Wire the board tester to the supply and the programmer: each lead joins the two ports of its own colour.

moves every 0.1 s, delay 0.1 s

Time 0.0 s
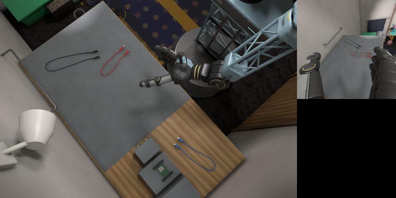C579 R502714328412540525539532587152t500408676i530590678m500590678r470590678e604580333

hold
Ri500503499r500503499
Ri500513494r500513494
Ri500520490r500520490
Ri500527483r500527483
Ri500521485r500521485
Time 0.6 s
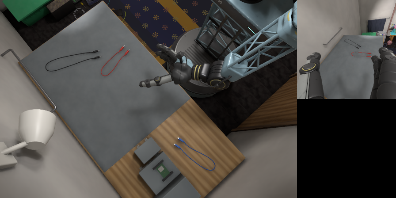C579 R502714328412540525539532587152t500408676i530606671m500590678r470606671e604580333

Ri500513490r500513490
Ri500507494r500507494
hold
hold
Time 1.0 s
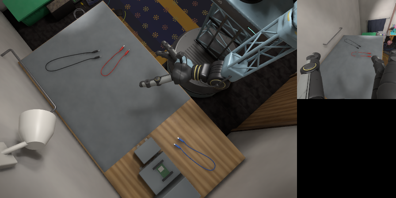C579 R502714328412540525539532587152t500407676i530624658m500590678r470624658e604580333

hold
R499499501499501500500
R497499501498502500500
R494498502496503500500
R491497503495504501500
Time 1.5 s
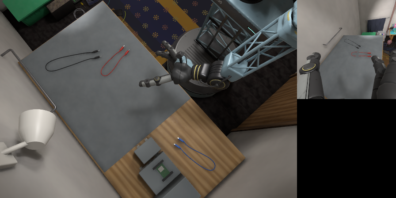C579 R502714328412540525540533586152t500407676i530625657m500590678r470625657e604580333

R489495505493506501500
R487494506492508501500
R487495506490509501500e495497504
R488497506489509501500e496498503
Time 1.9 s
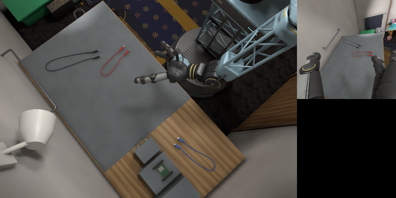C579 R498712329414542529546540579152t500407676i530625657m500590678r470625657e601579335

R492500505488510500500e496497503
R494501505488510499500e494497504
R497504504488510498500e495497504
R501507502488510498500e496498504
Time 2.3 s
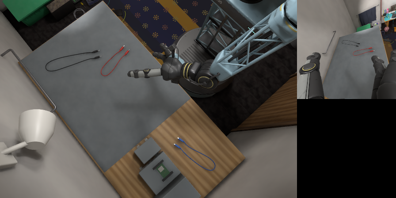C579 R495712332418547533556552565152t500407676i530625657m500590678r470625657e600578336

R504509500488510497500e497498504
R505510499487510497500e497497504
R506510499486511497500e496496504
R506511497484512497500e496496504
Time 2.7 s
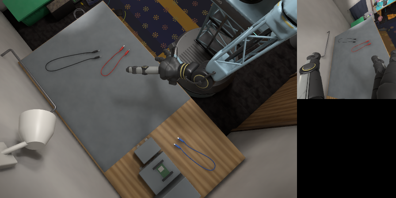C579 R496715332424555535565560546152t500407676i530625657m500590678r470625657e598577337

R506511495483513496500e496497505
R506511493483514496500e496497505
R507510491482514497500e495496506
R507509488481515497500e495496506
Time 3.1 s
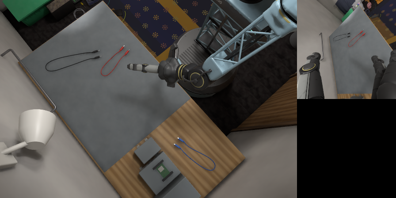C579 R498720330433566534574565519152t500407676i530625657m500590678r470625657e597576339

R506509486480515497500e495496506
R505508484479516497500e495496506
R504507482479517497500e494496506
R503505479478517497500e494495507
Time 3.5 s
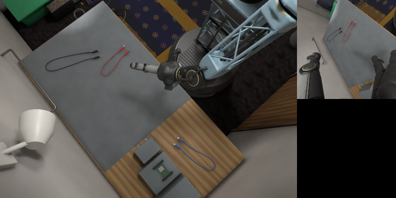C579 R501724324442577528576563485152t500407676i530625657m500590678r470625657e595575341

R502503476477518497500e494495507
R503501473476518497500e495495508
R505500469476517497500e497496507
R509500465477516496500e499496506
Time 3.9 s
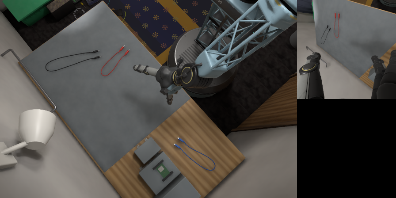C579 R503726315451586516570550448152t500407676i530625657m500590678r470625657e593574343

R513499461477515496500e501497505
R517499458477514496500e502497504
R518499456477513495500e502498503
R518499454477513495500
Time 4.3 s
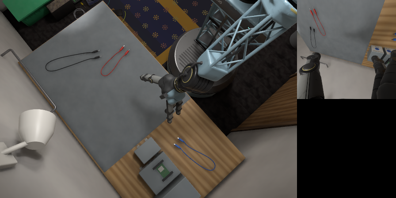C579 R507726299457590498557526422152t500407676i530625657m500590678r470625657e594573344

R517499453477513495500
R516498453477513495500
R514496455477513495500
R512494456477514495500
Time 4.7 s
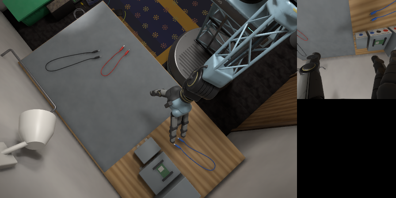C579 R514725280460589478541495409152t500407676i530625657m500590678r470625657e595573344

R510492458477514495500
R507489460478515496500e497502498
R504487464478516496500e497502498
R502485464477518496500e497502497
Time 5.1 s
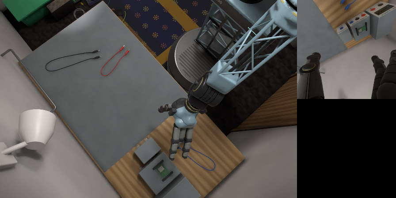C579 R518722263459582460522466408152t500407676i530625657m500590678r470625657e595574343

R501484467477519496500e497502497
R498485475479518496500e497502498
R496484479480519497500e497502498
R495484483481519497500
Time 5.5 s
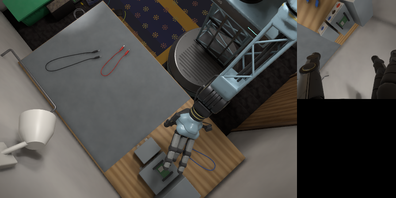C579 R518715250452571448496439421152t500407676i530625657m500590678r470625657e594575341

R494485487482519497500e498502497
R494485491482519497500e498502497
R493486496483520498500e499503497
R493489500484521498500e500503497
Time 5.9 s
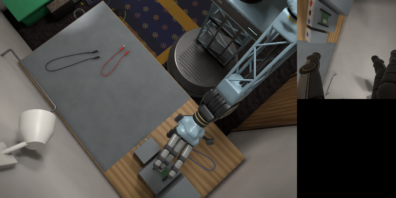C579 R515709244440560446474422443152t500407676i530625657m500590678r470625657e594575340

R492490504485521497500e499503497
R486489509484523496500e497502497
R477488514482526495500e493502499
R468488520480529493500e488502500
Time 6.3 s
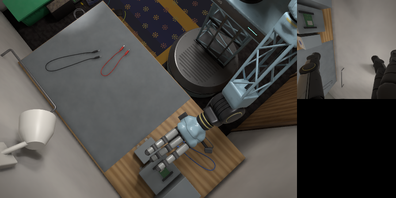C579 R511704245428551454457414472152t500407676i530625657m500590678r470625657e593576339

R463488523478531492500e486501502
R465487524477531493500e487501501
R476490518478529494500e491503499
R489491508480526496500
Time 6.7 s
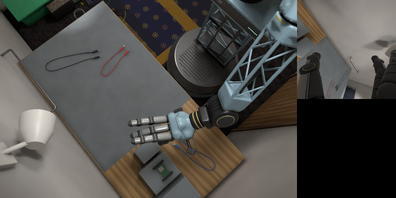C579 R498699255417548472446418519152t500407676i530625657m500590678r470625657e588577340

R499493502481524497500
R506494499482522497500
R510496499484521497500
R512498500485521497500
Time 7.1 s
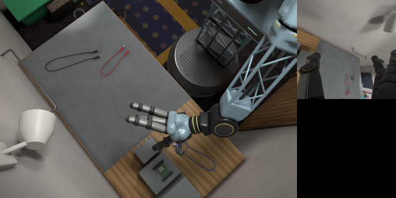C579 R496696257413548488455432558152t500407676i530625657m500590678r470625657e587578338

R513500500486520497500
R515501500486520497500
R516502502487519497500
R518503502488519497500
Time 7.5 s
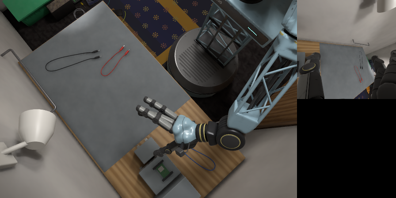C579 R501696258414550502472448581152t500407676i530625657m500590678r470625657e588581335

R518504502490518497500
R519504502491517497500
R520504502491516497500
R520504502492515497500
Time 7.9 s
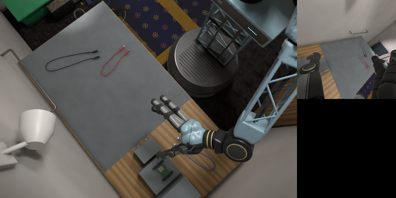C579 R508698259418555515492463592152t500407676i530625657m500590678r470625657e589583332

R520505501493514497500
R520505501494513497500
R520504501494513497500
R519503501495512497500
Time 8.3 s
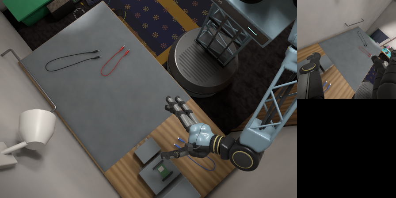C579 R517700259424560525510473596152t500407676i530625657m500590678r470625657e590585330

R517503501495511498500
R516504501496510498500
R515503501497508498500
R514503501498507498500e504503496
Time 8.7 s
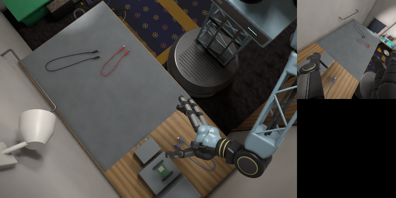C579 R524701260430564532524479595152t500407676i530625657m500590678r470625657e591586328

R512503501498507498500e504502497
R511502500498506498500
R509501500498505498500
R507501500499504499500
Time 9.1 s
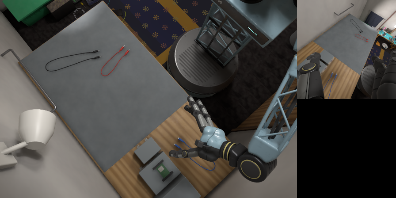C579 R530702260435567536533482593152t500407676i530625657m500590678r470625657e592587327

R505500500
R503500500500501500500
R501500501
hold
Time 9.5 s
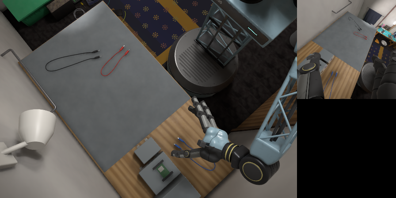C579 R532703260437568538536482592152t500407676i530625657m500590678r470625657e593588326

hold
hold
hold
R500502500
R500507500e500507501
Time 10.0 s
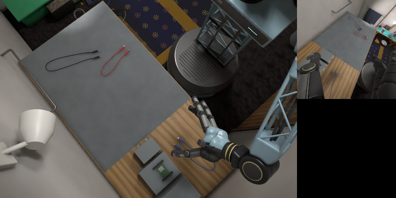C579 R532703260437568538536482592152t500407676i530625657m500590678r470625657e592588326

R500514500e500515501
R500521501e500522501
R500526500e500524499
R500529500e500525498
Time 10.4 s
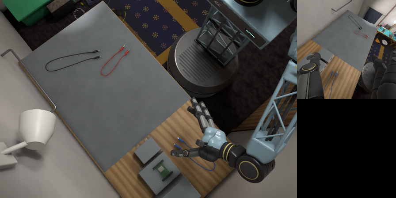C579 R532708260437568538536482592152t500407676i530625657m500590678r470625657e592593326

R499526500e500524499
R500522501e500522501
R500521501e500521501
R500521500e500521500
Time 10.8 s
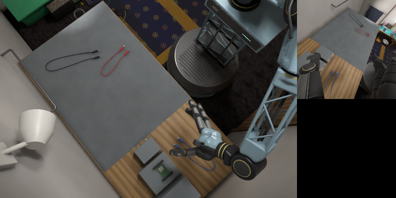C579 R532720260437568538536482592152t500407676i530625657m500590678r470625657e592603326

R499522500e500521500
R500521500e500521501
R500521501e500522501
R500522500e500522501
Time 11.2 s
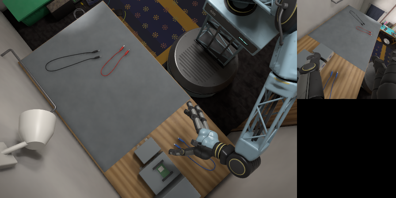C579 R532728260437568538536482592152t500407676i530625657m500590678r470625657e592611326

R500522500e500522500
R500519500e500521501
R500514500e501519503
R500508501e501511503
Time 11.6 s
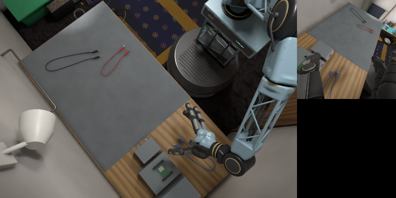C579 R532737260437568538536482592152t500407676i530625657m500590678r470625657e592620326

Re500504502
hold
hold
hold
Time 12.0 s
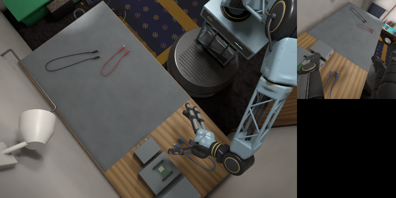C579 R532738260437568538536483592152t500407676i530625657m500590678r470625657e592623327

R500500500
R500501499t500502500m500498500
R501505495t500506500m500494500
R502510492t500509500m500491500
R503517489t500510500m500490500
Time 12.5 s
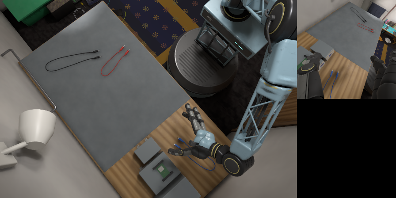C579 R532738260437568538536482592152t500410676i530625657m500587678r470625657e592624326

R503521488t500510499m500490499
R504524488499500499500t500509499m500490499
R504524488t500507500m500490500
R503525489t500506500m500490500
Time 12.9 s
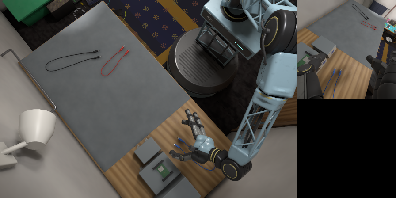C579 R534747254438569538536483592124t500424676i530625657m500572678r470625657e592630320

R503525488500500500500t500507500m500490500
R504525488t500507500m500489500e504520484
R504524489t500508499m500489500
R503524489t500508499m500489500
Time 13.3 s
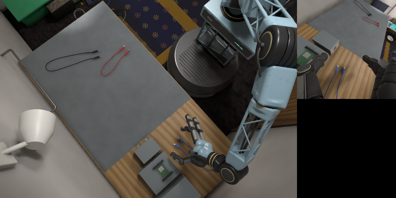C579 R535757250438569538537482591104t500431676i530625657m500559678r470625657e592638314

R502524489t500509500m500489500
R503525489t500509500m500489494
R504525489t500509500m500489489
R503525490t500509500m500489485
